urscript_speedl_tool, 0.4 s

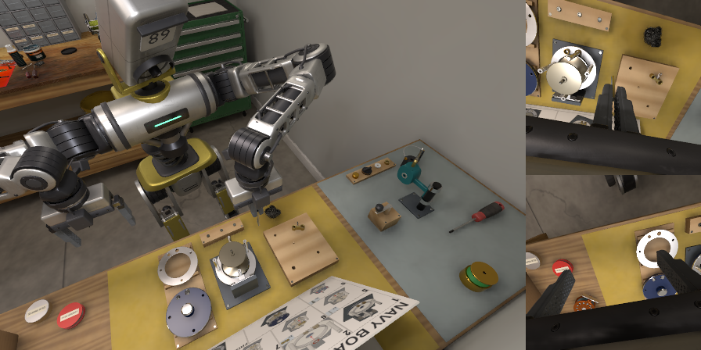R -390 506 292, 0 100 0, 90 0 43, 110. L -38 511 340, -1 100 4, 90 -1 43, 5. Base. Camera 692, -3 75 66, 100 5 0

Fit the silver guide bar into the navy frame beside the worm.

speedl(in_tool([0.000, 0.000, 0.000, 0.00, 0.00, 0.00]), a=5) # right
rq_move(0) # right
speedl(in_tool([0.020, -0.198, 0.016, 0.01, -0.08, 0.00]), a=5) # left
rq_move(255) # left
set_base([0.000, 0.000, 0.000])
